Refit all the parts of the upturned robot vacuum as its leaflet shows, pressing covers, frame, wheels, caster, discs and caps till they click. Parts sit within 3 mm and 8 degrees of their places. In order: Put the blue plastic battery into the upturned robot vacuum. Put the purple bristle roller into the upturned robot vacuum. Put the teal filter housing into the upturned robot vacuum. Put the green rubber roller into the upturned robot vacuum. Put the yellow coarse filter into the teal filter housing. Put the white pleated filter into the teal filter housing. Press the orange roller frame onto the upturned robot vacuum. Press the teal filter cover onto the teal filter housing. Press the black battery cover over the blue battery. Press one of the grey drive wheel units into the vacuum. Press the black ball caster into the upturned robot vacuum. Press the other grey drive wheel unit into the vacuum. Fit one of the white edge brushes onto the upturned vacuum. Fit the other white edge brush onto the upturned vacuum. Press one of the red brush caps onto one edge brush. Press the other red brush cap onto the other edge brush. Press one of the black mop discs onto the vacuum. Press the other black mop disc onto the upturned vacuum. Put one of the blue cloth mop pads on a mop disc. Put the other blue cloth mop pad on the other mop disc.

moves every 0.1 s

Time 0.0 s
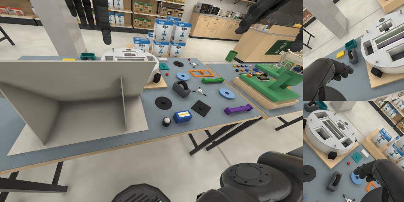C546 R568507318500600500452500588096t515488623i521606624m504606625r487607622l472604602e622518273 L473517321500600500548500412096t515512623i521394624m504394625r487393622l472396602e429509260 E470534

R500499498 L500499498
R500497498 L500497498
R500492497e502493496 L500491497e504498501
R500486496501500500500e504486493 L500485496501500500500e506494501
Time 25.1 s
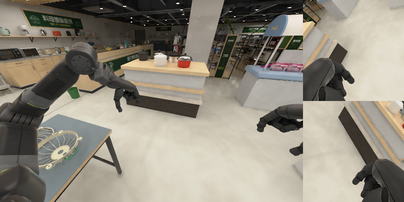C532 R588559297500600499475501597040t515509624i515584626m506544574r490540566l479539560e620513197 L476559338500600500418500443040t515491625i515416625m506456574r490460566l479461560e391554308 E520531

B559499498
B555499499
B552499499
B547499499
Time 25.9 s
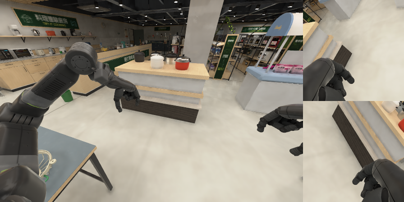C532 R588559296500600499475501597040t515509624i515584626m506544574r490540566l479539560e621513198 L476559338500600500418499443040t515491625i515416625m506456574r490460566l479461560e391554309 E520531

B522499499
B515500500
B509500500
hold
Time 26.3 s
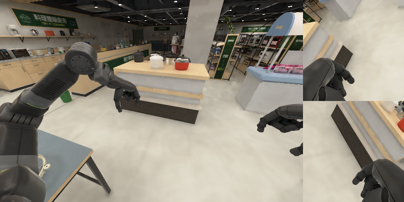C532 R588559296500600499475501597040t515509624i515584626m506544574r490540566l479539560e621513199 L476559338500600500418499443040t515491625i515416625m506456574r490460566l479461560e392554310 E520531

B502500501
B504500503
B508500506
B512500508
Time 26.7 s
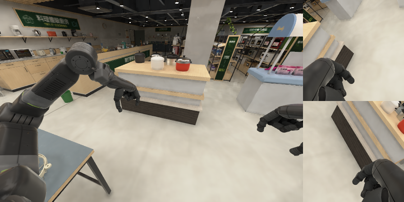C532 R588559297500600500475500597040t515509624i515584626m506544574r490540566l479539560e622513200 L476559338500600500418500443040t515491625i515416625m506456574r490460566l479461560e393554312 E520531

B515500510
B518500511
B521500514
B524501516
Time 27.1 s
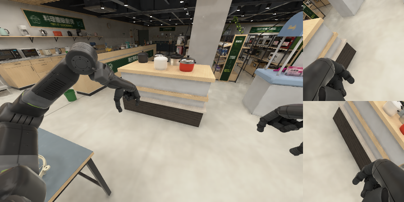C532 R588559297500600500475500597040t515509624i515584626m506544574r490540566l479539560e621513199 L476559338500600500418500443040t515491625i515416625m506456574r490460566l479461560e392554311 E520531

B526501518
B529500519
B533500522
B536501524
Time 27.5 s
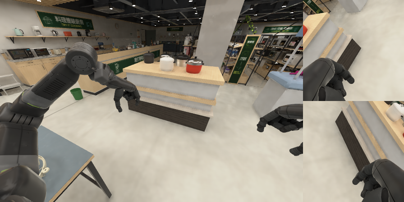C532 R588559297500600500475500597040t515509624i515584626m506544574r490540566l479539560e621513198 L476559338500600500418500443040t515491625i515416625m506456574r490460566l479461560e392554311 E520531

B538501525
B541501527
B543501529
B546502531
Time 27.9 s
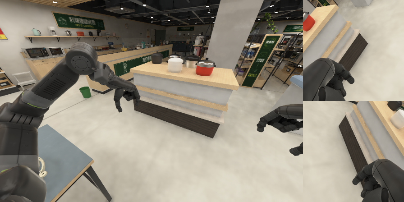C532 R588559297500600500475500597040t515509624i515584626m506544574r490540566l479539560e620513197 L476559338500600500418500443040t515491625i515416625m506456574r490460566l479461560e392554311 E520531

B548502532
B551501534
B553501536
B555502537
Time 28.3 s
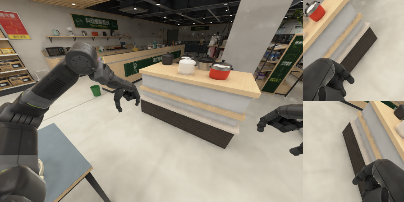C532 R588559297500600500475500597040t515509624i515584626m506544574r490540566l479539560e620513196 L476559338500600500418500443040t515491625i515416625m506456574r490460566l479461560e392554310 E520531

B556502538
B558502539
B560502540
B563503542
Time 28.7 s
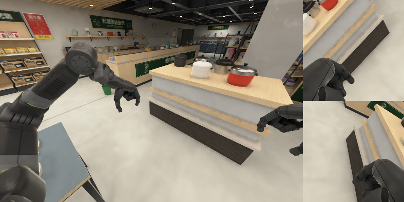C532 R588559297500600500475500597040t515509624i515584626m506544574r490540566l479539560e620513196 L476559338500600500418500443040t515491625i515416625m506456574r490460566l479461560e392554310 E520531

B564503543
B565503543
B566502544
B568503545
